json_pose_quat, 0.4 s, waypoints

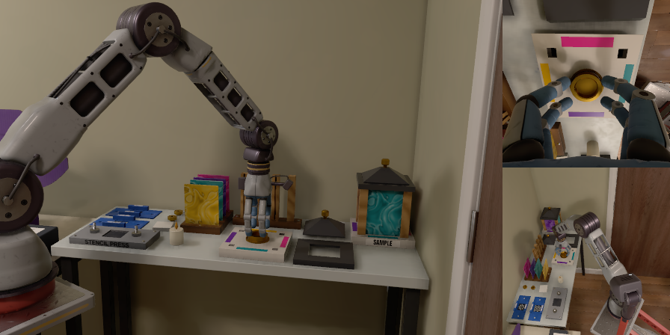R 852 -182 58, 1 0 -100, -91 -42 -1, 45, tips 19 -31 146, 18 31 147, -18 31 147, -18 -31 146. Base. Camera -138 -849 470, 80 56 -20, 57 -82 1
{"arm": {"position": [0.852, -0.182, 0.058], "rotation": [0.001, -0.843, 0.538, -0.004], "gripper": 0.045, "thumb": [0.019, -0.031, 0.146], "index": [0.018, 0.031, 0.147], "middle": [-0.018, 0.031, 0.147], "ring": [-0.018, -0.031, 0.146]}, "base": [0.000, 0.000, 0.000]}

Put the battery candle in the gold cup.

{"arm": {"position": [0.830, -0.147, 0.082], "rotation": [0.000, -0.843, 0.539, 0.000], "gripper": 0.033, "thumb": [0.018, -0.026, 0.146], "index": [0.018, 0.024, 0.146], "middle": [-0.018, 0.024, 0.146], "ring": [-0.018, -0.024, 0.146]}}
